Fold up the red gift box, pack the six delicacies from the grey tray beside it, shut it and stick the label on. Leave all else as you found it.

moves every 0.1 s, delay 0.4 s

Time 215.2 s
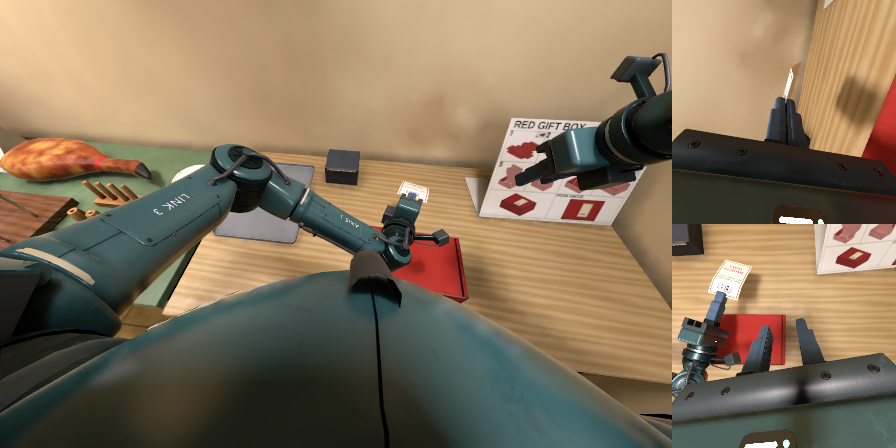C555 R582569319505589545600492503030e630544245 L546608347542521589491598481000e459561313 E507555

B450466538
B449465539
B451465538
B455468535
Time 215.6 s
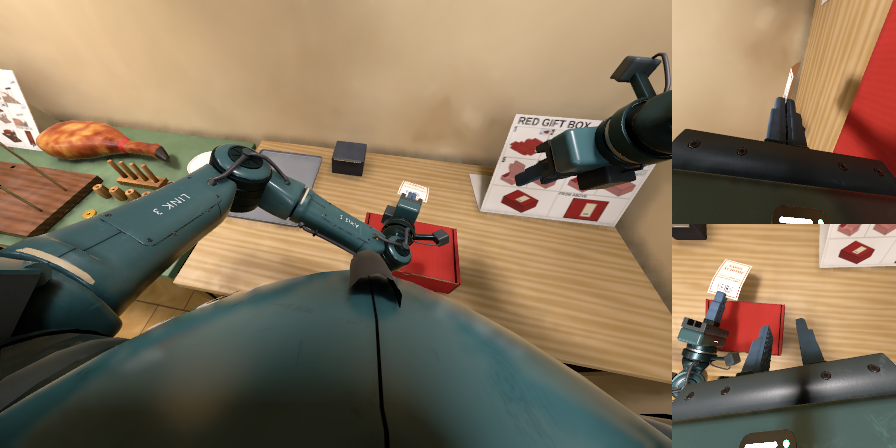C555 R582569319505589545600492503030e629544246 L546608348542521589491598481000e459561316 E507555

B460473531
B468479525
B478485517
B489492509
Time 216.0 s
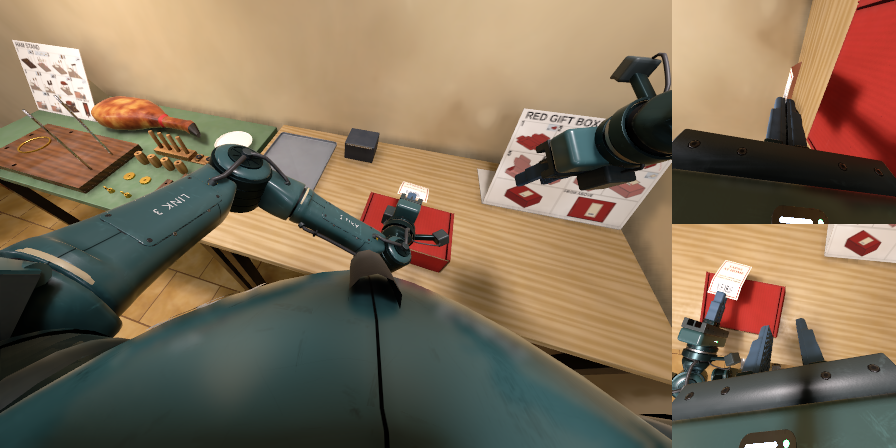C555 R582569319506589546600492503030e629544246 L546608348542520589491598482000e459561316 E507555

hold
hold
hold
hold
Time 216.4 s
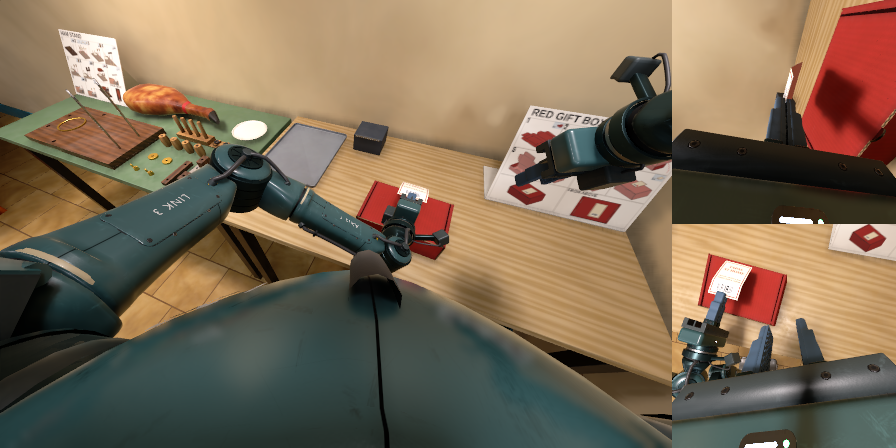C555 R582569319505589546600492503030e629544246 L546608348542520589491598482000e459561314 E507555

hold
hold
R500502502500499500500 L500501500
R499510508498492499500 L501509500499500500500
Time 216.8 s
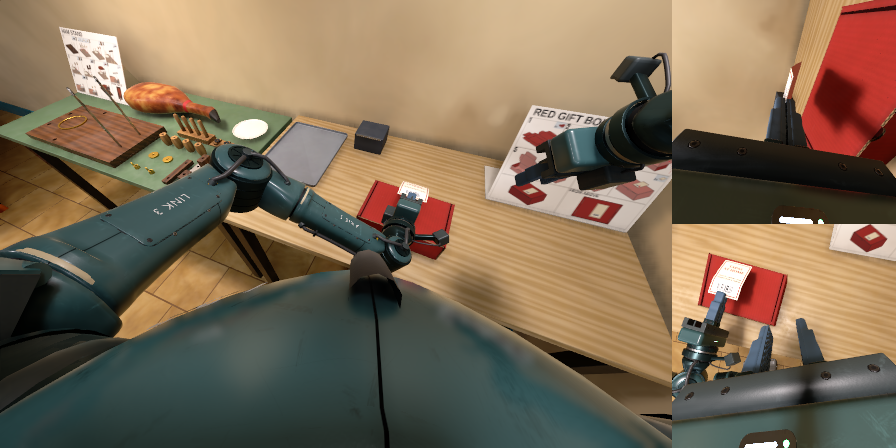C555 R582569319505589545600492503030e630544245 L546608348541521589491598482000e459561313 E507555

R499521516496484499500 L502517501
R498531525494477498500 L502520502498500501500
R498537530493472497500 L502521501
R497540531492469497500 L501521500497500501500
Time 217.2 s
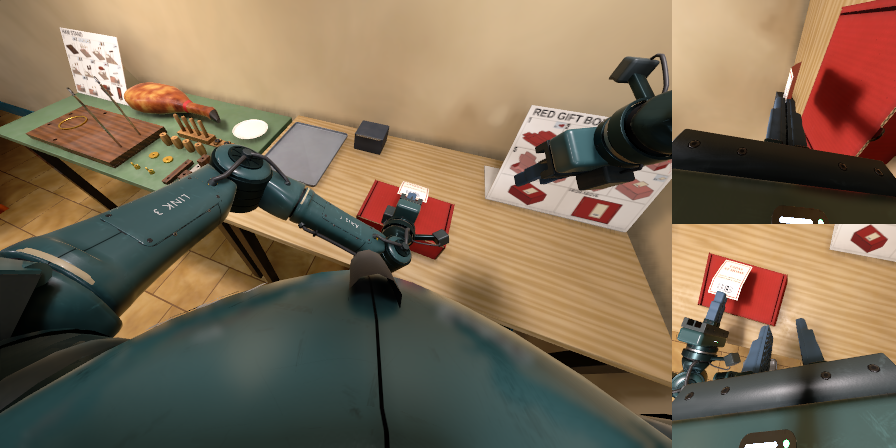C555 R582569320505589545600492505030e630544245 L546608348541521589491598481000e459561313 E507555

R497541531492469498500 L500521498495501502500
R498540531493469498500 L499520497491501504500e501500500
R498539531493469497500 L498520496489500506500
R494535530493469497500 L498515496489500505500
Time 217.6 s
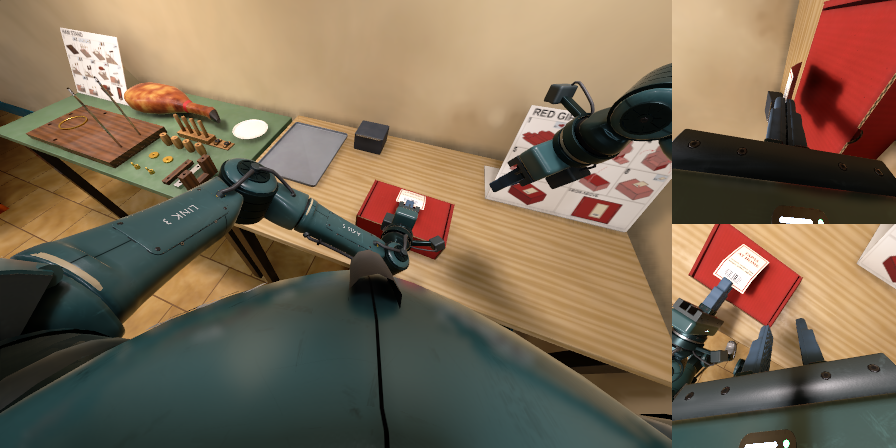C555 R581583331493593536591492541030e627549251 L547617348541523588490597479000e461565310 E507555

R487530529493471497500 L498511497491500504500
R472521530496482498500 L499505499495500503500
R459513532499493499500 L500501500498500501500
R453515528
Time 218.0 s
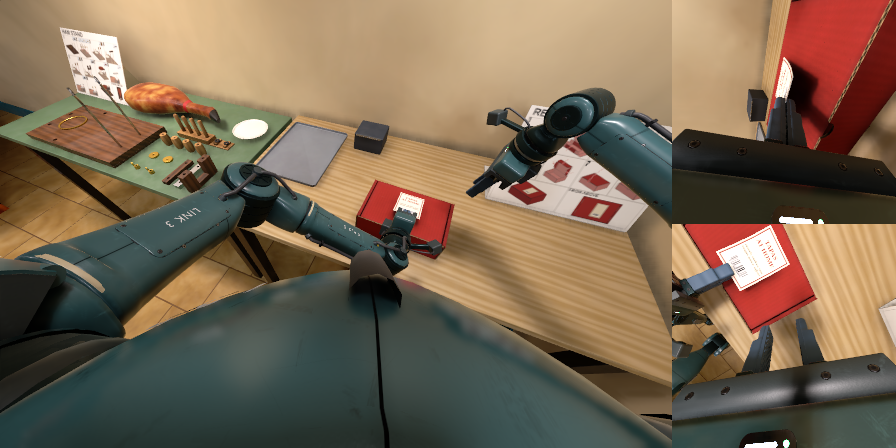C555 R580601344482597518562497579030e620557264 L546626347540537584484593466000e461567310 E507555

R455522522
R469538511e476513512
R484548502e486517501
R494540499e492515497
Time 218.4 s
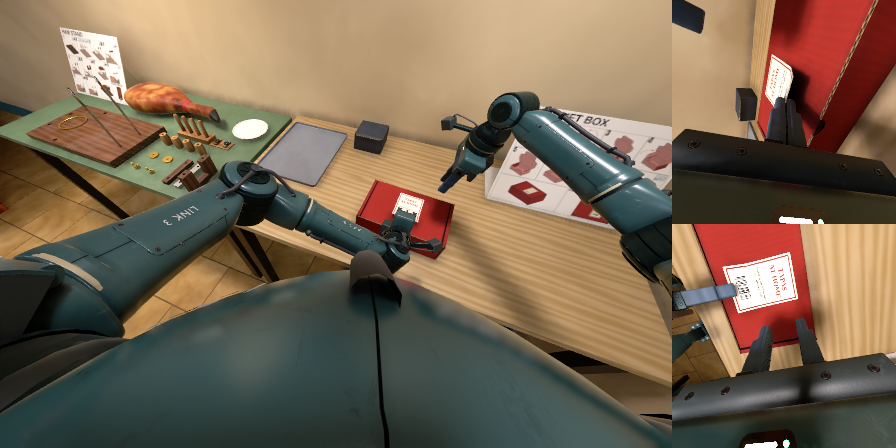C555 R566610357481598508542501591030e605560281 L546628346539544581481590460000e461566310 E507555

R499525499
R500516500
R500514500
R500509501
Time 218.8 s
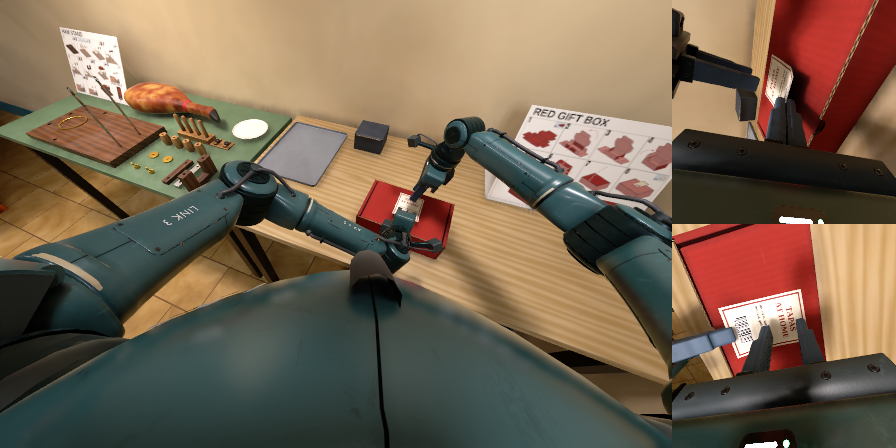C555 R555627361481598508542501591030e594566287 L546627346539544581481590460000e461566310 E507555

hold
L500499499
hold
hold
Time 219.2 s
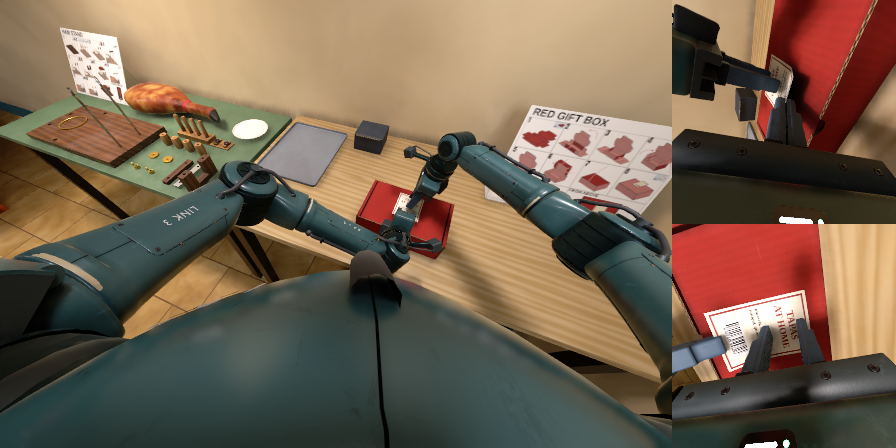C555 R555633361481598508542500591031e592569287 L546628347539544581481590460000e461566310 E507555

L500498499501500500514
L500498499501500500512
hold
hold
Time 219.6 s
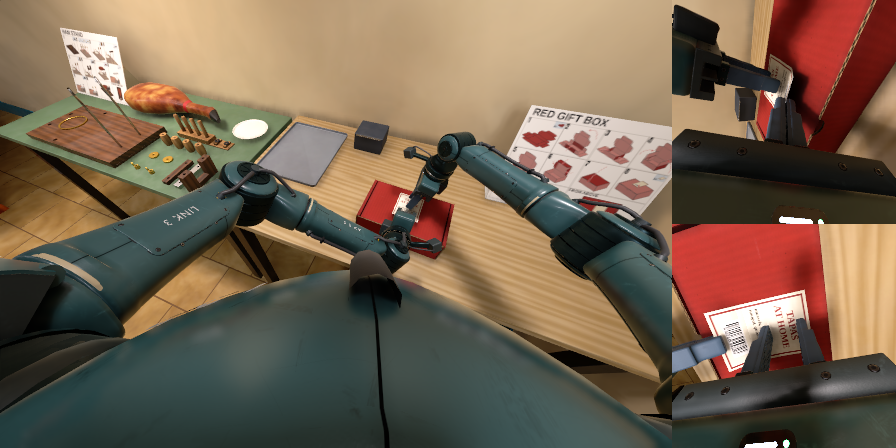C555 R555633361481598508542501591031e591569287 L546628347539544581481590460000e461566310 E507555

L499499497
L495496492501500499500
R500504500 L491491483503500498500
L488480475e491493505
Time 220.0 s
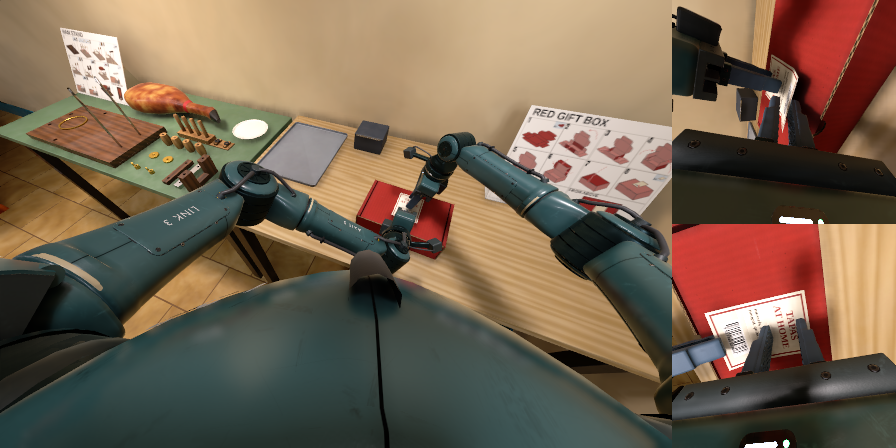C555 R555633361481598508542500591030e591569287 L546627346539544581481590461012e461566310 E507555

R500503500 L487469471e490486508
R500497500 L486464470e490485508
R500490498 L485465471e492486507
R497484492 L488470476e495489505
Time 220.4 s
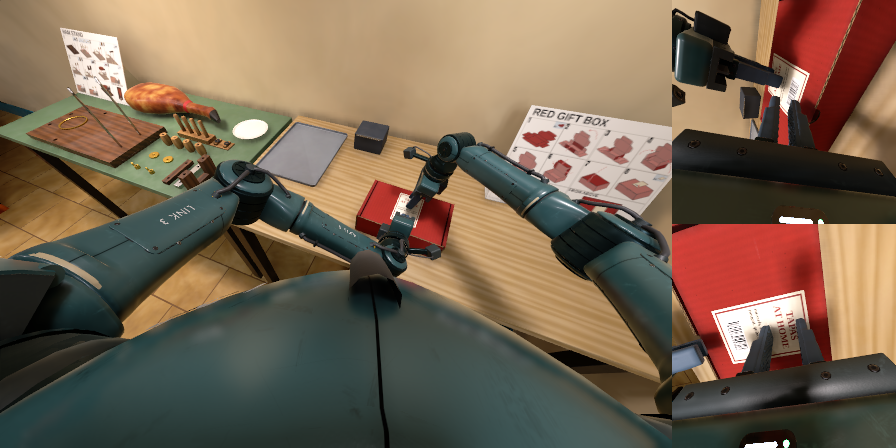C555 R555633361482598509543500591030e592569287 L543624341539541582482591463012e459566311 E507555

R493485484 L492478482e498492503
R490492479 L496489491
R489500477
R491510480 L500500500
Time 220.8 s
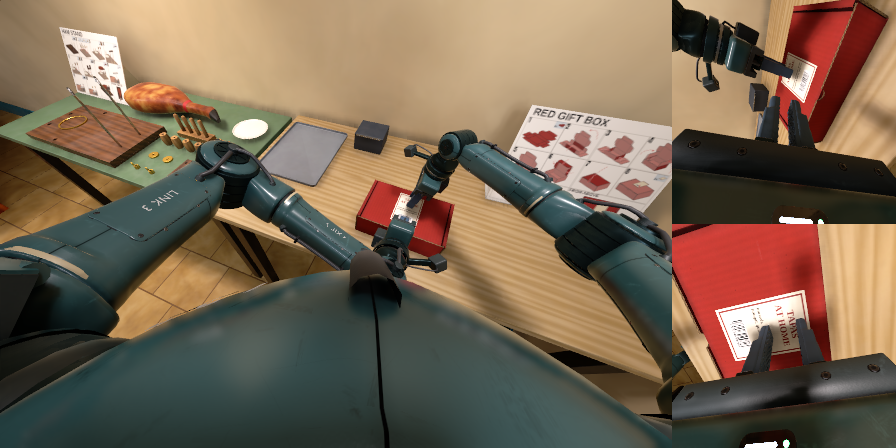C555 R555630360481598509543500590030e592569286 L537610327540541582482591463012e454560314 E507555

R493517487
R497518493 L500500500
R499514498
R500509499
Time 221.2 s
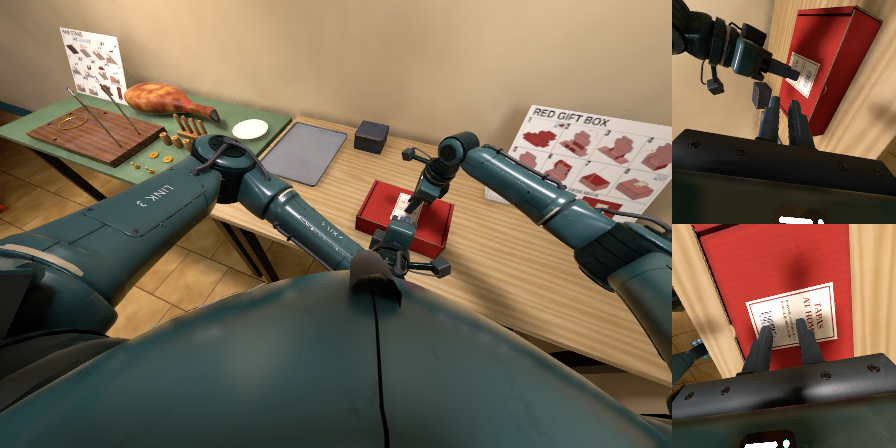C555 R550628351481598509543500590030e598569282 L536605324539541582482591463012e453558315 E507555

hold
hold
hold
hold
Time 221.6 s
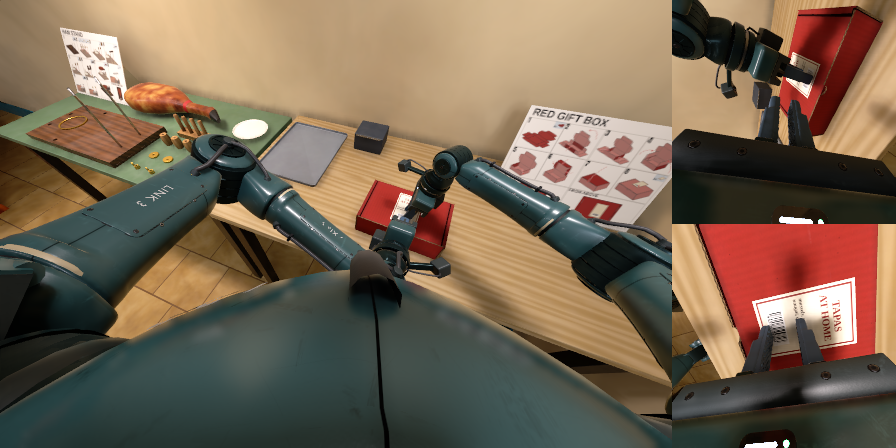C555 R549633349481598509543499590030e598572280 L536605324539541582482591463012e454558315 E507555

hold
L501501502
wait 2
L500500500
hold
R500500499 L500500501500500500538
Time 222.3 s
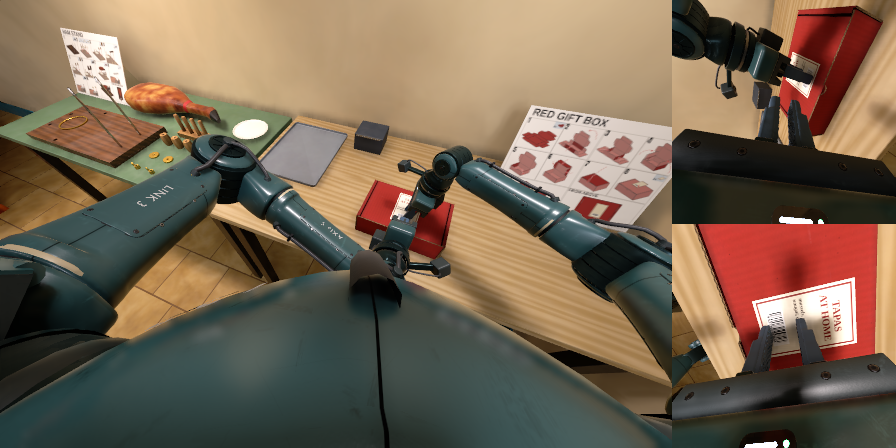C555 R549633349482598510543499590030e598572280 L536605324539541582482591463012e454558315 E507555

R500489499 L500499501
R502473498 L500498500
R504459495 L500497499
R510457490501503500500 L500497500
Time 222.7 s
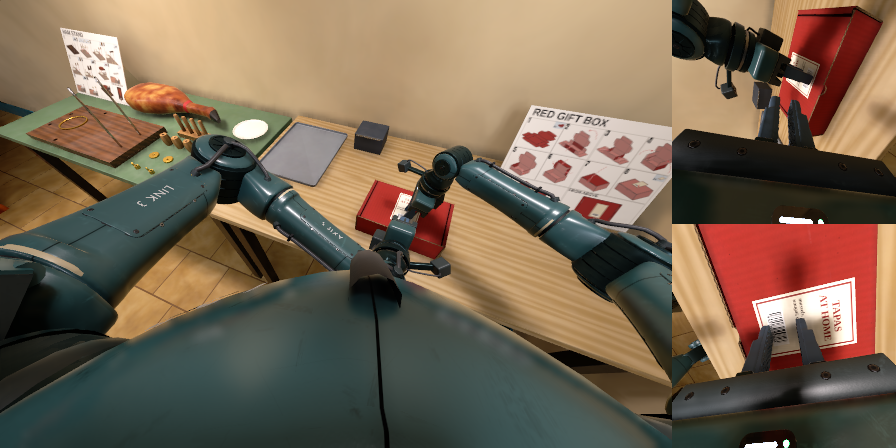C555 R549633349482598510543499590031e598572280 L536605324539541582482591463012e454558315 E507555

R516461485502508500500e524484486 L500497500
R523467481503512500500e528484479 L500498500
R527471476503514500500 L500498500
R529476473503515500500 L499498500
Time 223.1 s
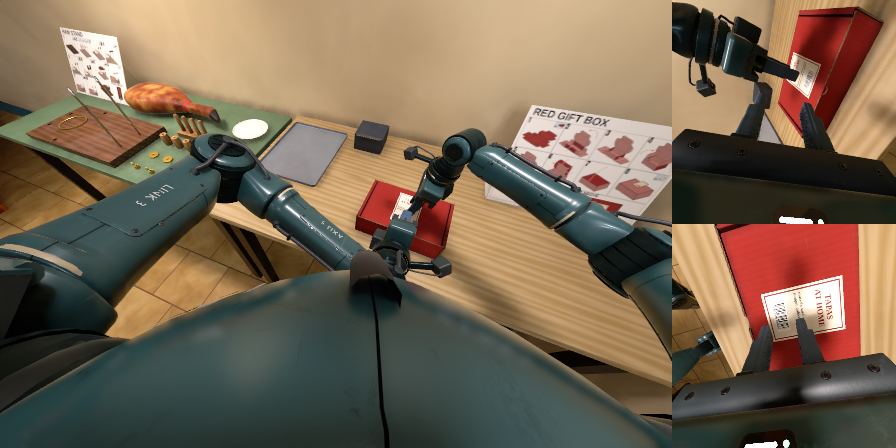C555 R551620347481598510543499590030e601569280 L536605324539541582482591463047e454558315 E507555

R530478472504515500500 L499497500
R527480476503513500500 L500497500
R521485481502509500500 L500498499
R513491488501506500500 L500499500
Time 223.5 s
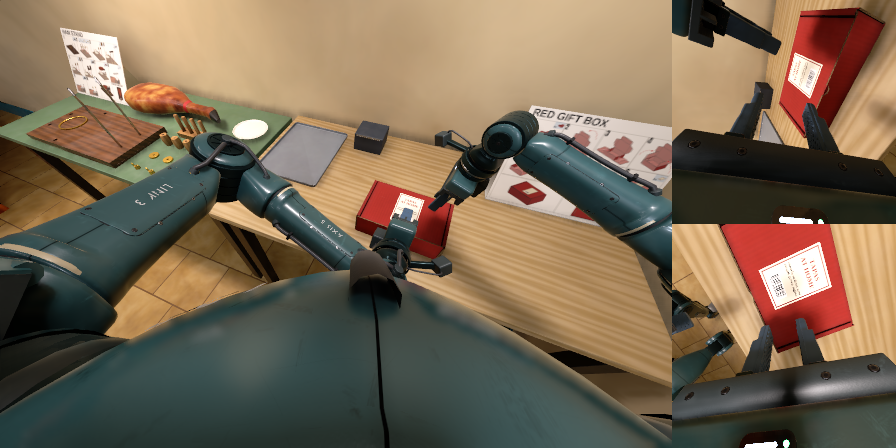C555 R561607338484597517559495581030e613563271 L536604324539541582482591463050e453557315 E507555

L500499500
hold
hold
hold
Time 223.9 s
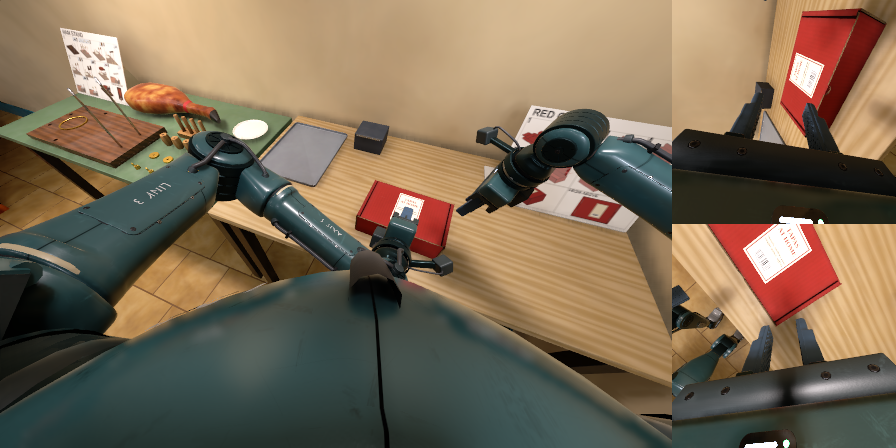C555 R571599328488596525572491569030e623557257 L535603324539541582482591463050e453557315 E507555

hold
hold
hold
L500500499
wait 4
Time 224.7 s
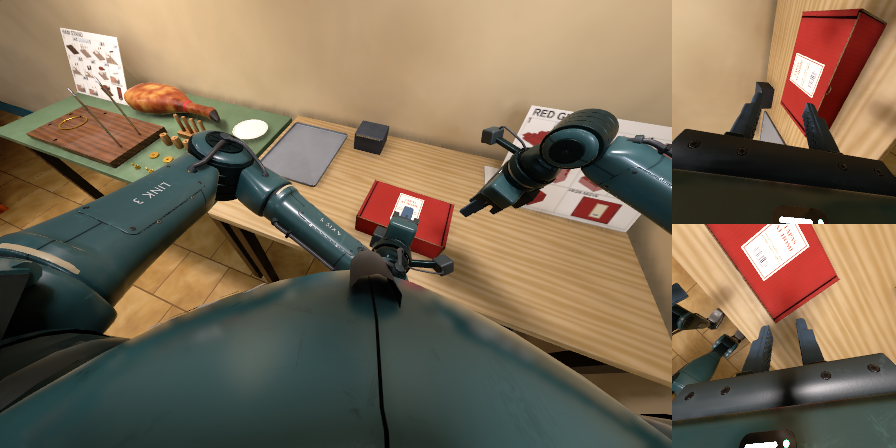C555 R572598328489596524573491568030e624556256 L535602324539541582482591463050e453557315 E507555

hold
hold
hold
hold
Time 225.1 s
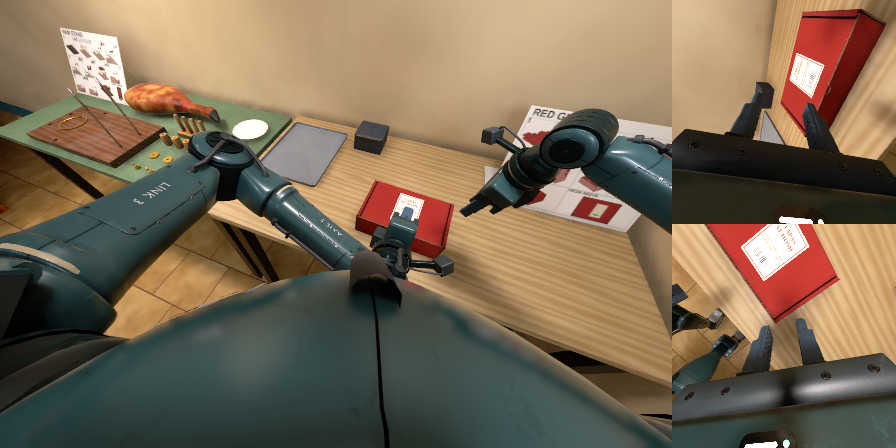C555 R572598328489596524573491568030e624556256 L535602324539541582482591463050e453557315 E507555

hold
hold
hold
hold
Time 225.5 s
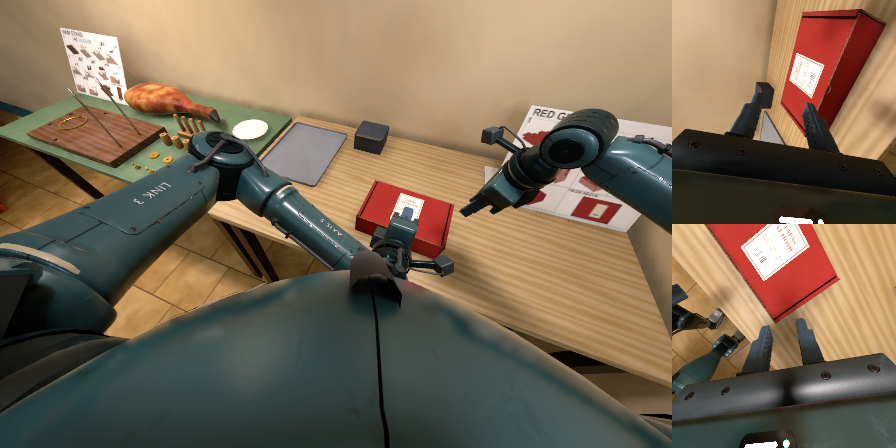C555 R572598328489596524573491568030e624556256 L535602324539541582482591463050e453557315 E507555

done
